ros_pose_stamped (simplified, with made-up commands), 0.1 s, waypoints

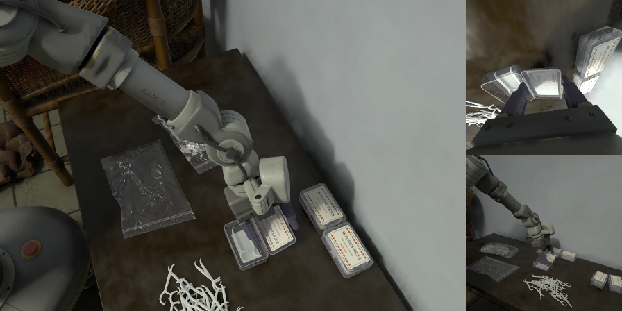R 619 293 484, 45 -15 -88, 70 67 25, 66. Camera 665 4 1156, -22 51 -83, 93 37 -1
pose: {position: {x: 0.6192, y: 0.2932, z: 0.4839}, orientation: {x: 0.406, y: 0.880, z: 0.028, w: 0.244}}
gripper: {position: 0.0661}

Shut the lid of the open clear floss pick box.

pose: {position: {x: 0.6191, y: 0.2935, z: 0.4836}, orientation: {x: 0.407, y: 0.878, z: 0.037, w: 0.248}}
gripper: {position: 0.0650}
